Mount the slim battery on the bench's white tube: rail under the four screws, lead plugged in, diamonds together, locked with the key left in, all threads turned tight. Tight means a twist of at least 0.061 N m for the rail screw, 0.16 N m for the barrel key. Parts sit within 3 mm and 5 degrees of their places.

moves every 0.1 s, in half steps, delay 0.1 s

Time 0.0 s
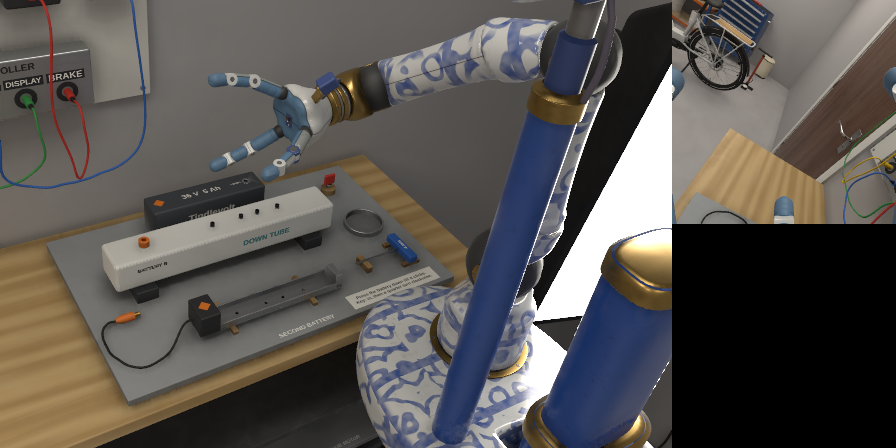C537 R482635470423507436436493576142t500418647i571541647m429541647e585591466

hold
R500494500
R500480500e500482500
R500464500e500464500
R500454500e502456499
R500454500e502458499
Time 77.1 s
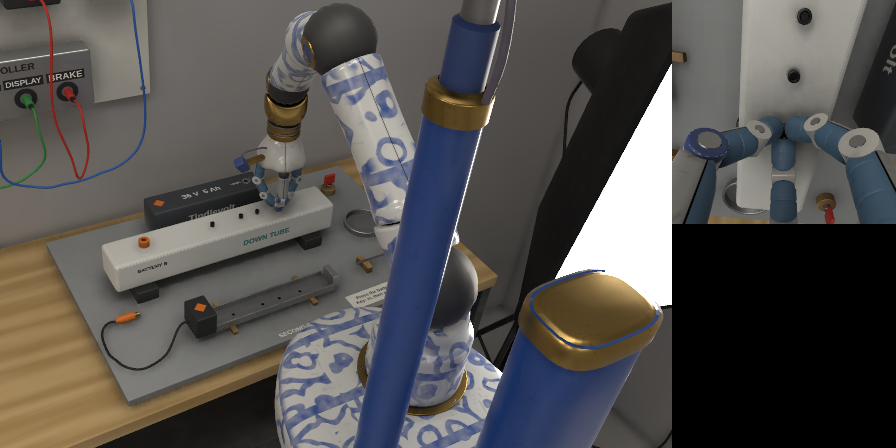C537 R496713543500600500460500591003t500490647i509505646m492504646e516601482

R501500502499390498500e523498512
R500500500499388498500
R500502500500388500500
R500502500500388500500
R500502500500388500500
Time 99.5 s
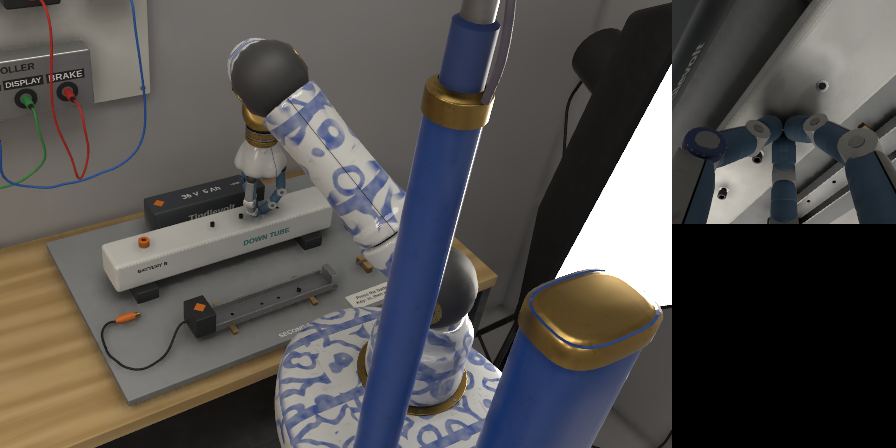C537 R487713537500600500576500435003t500490647i508505646m492504646e493609468

R500502500500388500500
R500502500500384500500
R502502499500384500500
R502500499500384500500i497496498m504499498
R500500500500384500500
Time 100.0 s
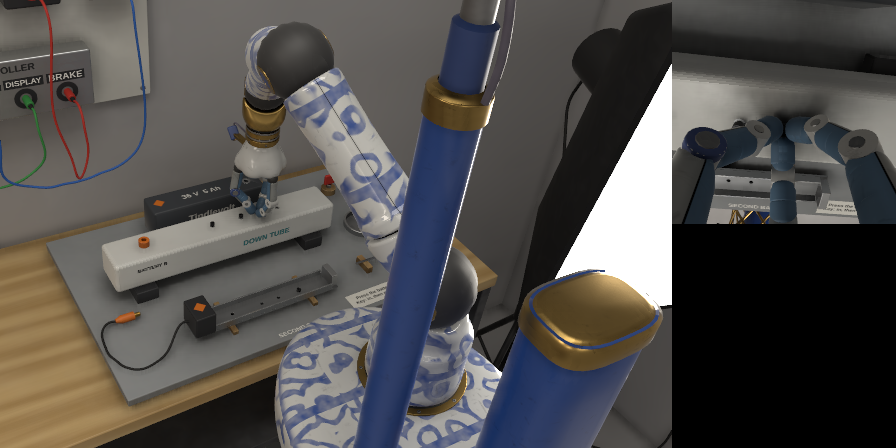C537 R487713537499600500593501538003t500490646i508505646m492504646e502604472

R500502500500384500500
R502502499500384500500
R500500500500384500500
R500500500500384500500
R500500500500384500500
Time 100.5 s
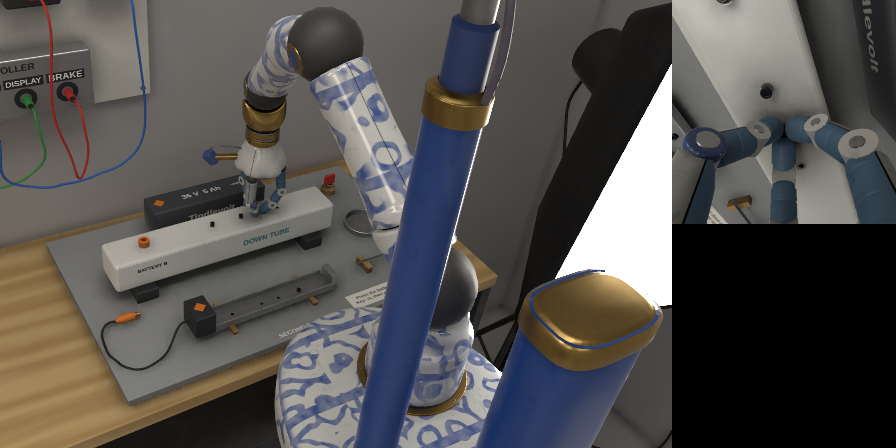C537 R487713537499600500518500598003t500490646i508505646m492505646e509601477

R502502499500384500500e522496515
R500502500499384498500
R500500500499384498500
R500500500498384501500
R502500499498384501500
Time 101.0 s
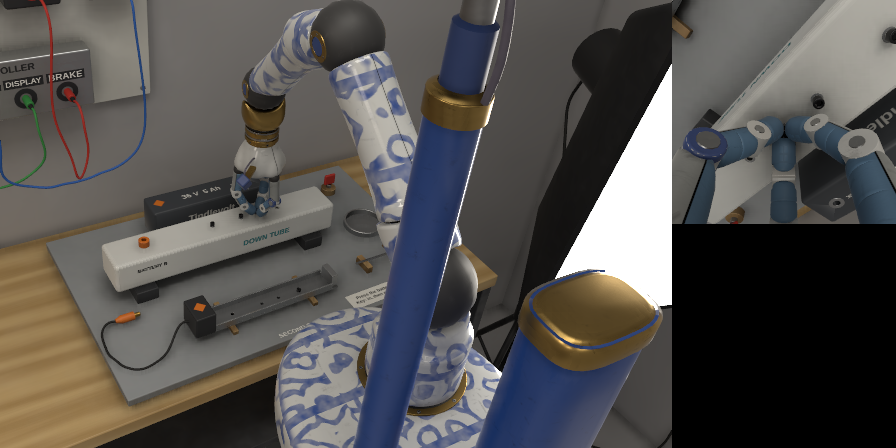C537 R487713537500600500420500560003t500491646i508505646m491505646e516600481

R500500500500384500500
R500502500500386500500
R500502500500386500500
R500500500500384500500t500503499i497495498m505499498
R500500500500384500500
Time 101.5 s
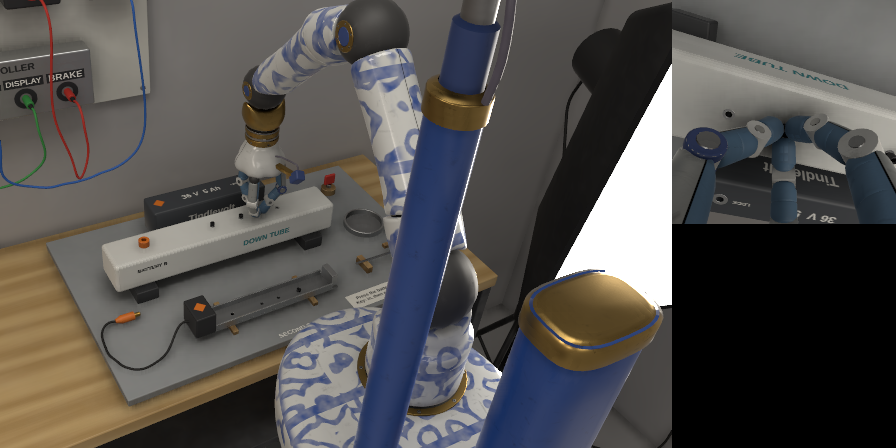C537 R487713537500600499410500456003t500491646i508505646m491505646e524599486

R500502500500384500500
R500502500500384500500
R502500499500386500500i496498498
R502500499500394500500t500502499i497498498m503498498e521504513
R500500500500434500500t500501499i499499499m501499499
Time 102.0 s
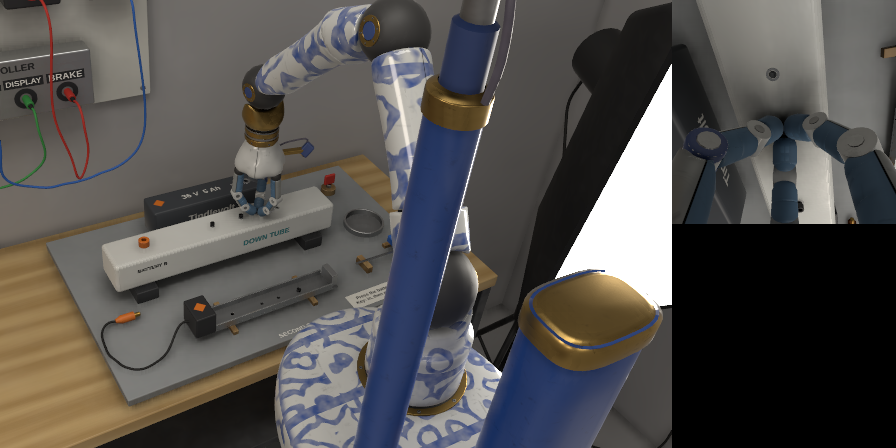C537 R487713537500600500508500400004t500490647i509504646m491505646e532601492

R500500500500484500500t500499500i501500500m500501500
R500500500500546500500t500499500i501500500m499501500
R500500500500594500500t500498500i502501500m498501500
R500500500500612500500t500497500i503501500m498501500
R500500500500616500500m498501500
